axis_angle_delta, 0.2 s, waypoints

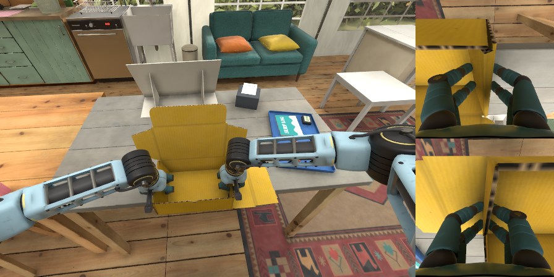R 466 -122 802, 18 -1 -98, 1 100 0, 0, tips 19 -7 131, 19 7 130, -19 9 131, -19 -6 131. L 464 127 824, 30 0 -95, 3 100 1, 27, tips 19 16 131, 19 -28 131, -19 -24 131, -19 16 131. Base. Head -6 46. Camera 134 -8 1391, 69 -7 -72, -10 -99 0

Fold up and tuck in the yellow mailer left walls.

right position: 0.0 0.0 -0.1; rotation: -0.59 -0.81 0.06 0.1; thumb: 0.0 0.8 -0.4; index: 0.1 -1.3 -0.6; middle: 0.0 -0.8 -0.3; ring: 0.1 0.8 -0.4
left position: 0.0 -0.1 3.1; rotation: -0.03 -1.00 0.00 15.0; gripper: 0.8; thumb: 0.0 -0.9 -0.3; index: 0.0 1.4 -0.3; middle: 0.0 1.1 -0.3; ring: 0.0 -1.3 -0.5
base: 0.0 0.0 0.0
